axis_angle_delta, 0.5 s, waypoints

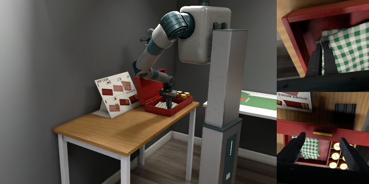R 710 -327 337, 0 0 -100, 20 -98 0, 87. L 436 -248 24, 5 -23 -97, 98 18 0, 6. Base. Camera -736 1334 700, 66 -70 -26, -72 -69 1

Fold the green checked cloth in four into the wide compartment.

right position: 0.0 0.0 0.0
left position: 0.0 0.4 5.2; rotation: 0.62 0.74 0.25 0.4; gripper: 0.0
base: 0.0 0.0 0.0
